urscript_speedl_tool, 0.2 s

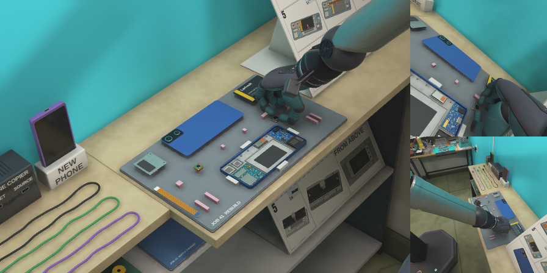R 86 830 1024, -4 100 3, -74 -5 67, 4, tips 17 33 106, 18 61 108, 6 43 74, -10 40 66, -22 39 59. Camera 834, -4 64 76, 100 6 0

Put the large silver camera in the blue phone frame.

speedl(in_tool([0.000, 0.000, 0.000, 0.00, 0.00, 0.00]), a=5)
rq_move(251)
set_thumb([0.005, 0.003, -0.002])
set_index([0.001, -0.007, 0.002])
set_middle([0.000, 0.000, -0.010])
set_ring([0.000, 0.000, -0.013])
set_little([0.004, 0.000, -0.014])
